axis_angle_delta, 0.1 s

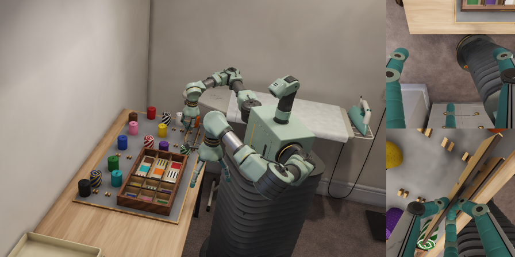R 253 -483 902, 0 0 -100, -87 49 0, 0, tips 0 -11 146, 5 4 145, -5 4 145. L 422 163 1126, 0 1 -100, 0 -100 -1, 142, tips 0 82 147, 71 -41 147, -71 -41 147. Base. Camera 900 1118 2014, -32 -78 -54, -94 32 10

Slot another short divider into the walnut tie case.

right position: 0.4 0.4 4.4; rotation: 0.04 0.04 1.00 1.5; gripper: 3.2; thumb: 0.0 2.7 -1.7; index: -2.9 -1.9 -2.8; middle: 3.0 -1.9 -2.7
left position: 0.0 0.0 0.0
base: 0.0 0.0 0.0
